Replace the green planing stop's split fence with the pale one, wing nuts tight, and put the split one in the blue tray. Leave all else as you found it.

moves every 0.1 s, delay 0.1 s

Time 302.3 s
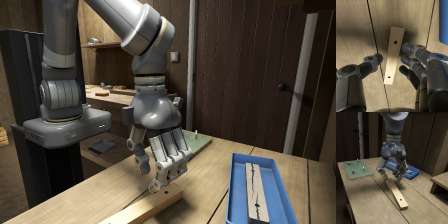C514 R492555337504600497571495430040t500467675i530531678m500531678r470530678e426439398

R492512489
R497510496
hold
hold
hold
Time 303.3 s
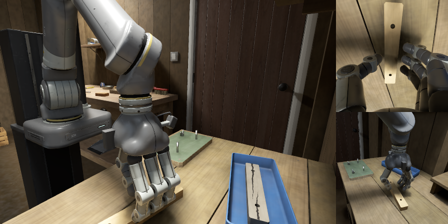C514 R487564330502600496565495424044t500466675i530532678m500532678r470533678e428442393

R499513500
R500507500
R500502500
hold
hold
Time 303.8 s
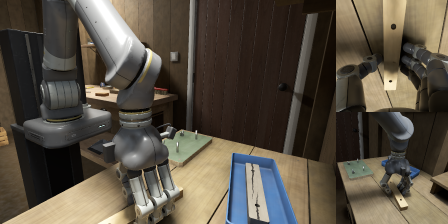C514 R487570330503600496565495424044t500465675i530533678m500533678r470533678e430443391

Rt500508500i500492500m500492500r500492500
R500500500501500499500t500501500i500499500m500499500r500499500
R501500500t500507498i500497499m500496499r500497499
Rt500504500i500496500m500495500r500496500
Rt500500501i500496500m500496500r500496500
Rt500497501m500501501r500497501
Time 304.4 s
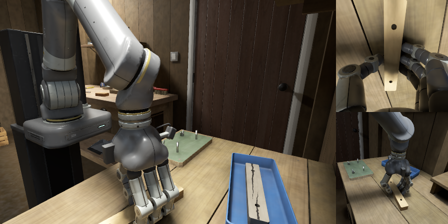C514 R487570330503600497565495424034t500471675i530528677m500528678r470529677e430443391

Rt500504499i500499500m500499500r500499500
Rt500513496i500497499m500495498r500497499
R500496501t500520494i500493498m500491497r500493498
R500491500t500518494i500492498
R500482500t500518494i500490497m500489497r500490497
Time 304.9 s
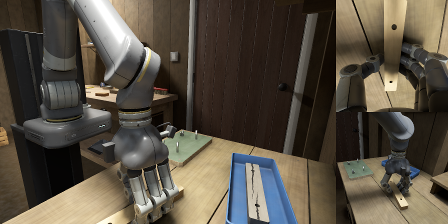C514 R487569330503600497565495424031t500473675i530527678m500527678r470527678e430443391

R500475500
R499471500
R499472500
R500477500
R500484500
